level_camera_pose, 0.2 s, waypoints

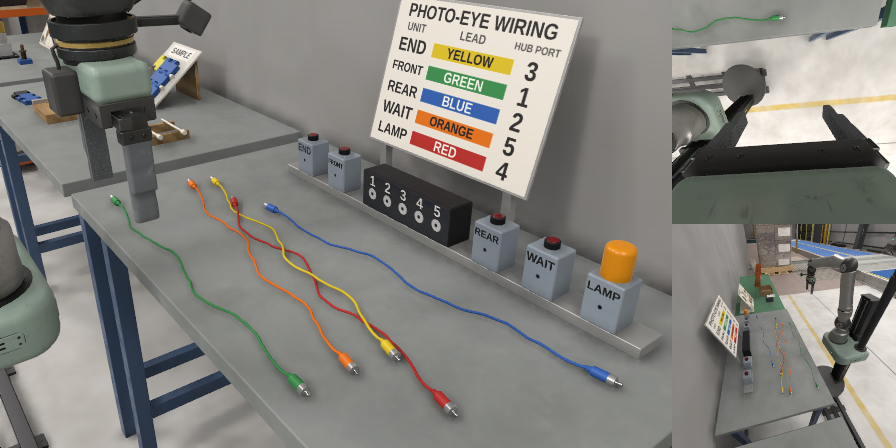R -201 228 547, 1 100 1, 59 0 -81, 110. Base. Camera 573, 0 44 90, 100 0 0
R450557387501600501559500419110 B500500500

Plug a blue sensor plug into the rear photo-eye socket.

R458560390503600502556500417110 B500499500
